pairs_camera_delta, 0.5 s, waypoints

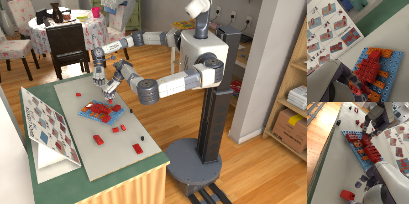R -335 -102 1568, 2 81 58, 13 58 -81, 16, tips 15 24 125, 15 69 126, 6 43 74, -10 40 66, -21 39 60. L -261 -17 1394, 0 81 59, 87 -28 39, 3, tips 19 -33 124, 18 -58 126, 6 -45 63, -10 -43 56, -22 -42 51. Base. Camera 888, -1 -81 -58

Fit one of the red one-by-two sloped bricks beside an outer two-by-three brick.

R: position x=-1 y=+5 z=+2 rotation rx=+0.1 ry=-0.3 rz=+0.3 grip=+1 thumb thumb_x=+0 thumb_y=+0 thumb_z=+0 index index_x=+0 index_y=+0 index_z=+0 middle middle_x=+0 middle_y=+0 middle_z=+0 ring ring_x=+0 ring_y=+0 ring_z=+0 little little_x=+0 little_y=+0 little_z=+0 | L: position x=+8 y=+70 z=-82 rotation rx=-0.3 ry=-32.1 rz=-24.1 grip=-3 thumb thumb_x=+1 thumb_y=-19 thumb_z=-6 index index_x=+1 index_y=+18 index_z=-8 middle middle_x=+0 middle_y=+0 middle_z=+0 ring ring_x=+0 ring_y=+1 ring_z=+0 little little_x=+0 little_y=+0 little_z=+1 | base forward=+0 left=+0 turn_left=+0.0
